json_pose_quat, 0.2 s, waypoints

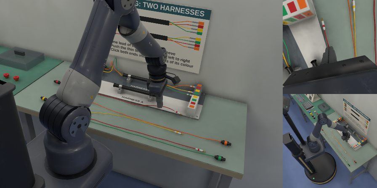R 480 -132 43, 4 -16 -99, -99 -13 -2, 1. Base. Camera -381 -429 691, 76 34 -55, 44 -89 6
{"arm": {"position": [0.480, -0.132, 0.043], "rotation": [0.046, 0.748, -0.658, 0.067], "gripper": 0.001}, "base": [0.000, 0.000, 0.000]}

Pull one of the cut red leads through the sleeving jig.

{"arm": {"position": [0.498, -0.097, 0.070], "rotation": [0.078, 0.805, -0.575, 0.124], "gripper": 0.000}}
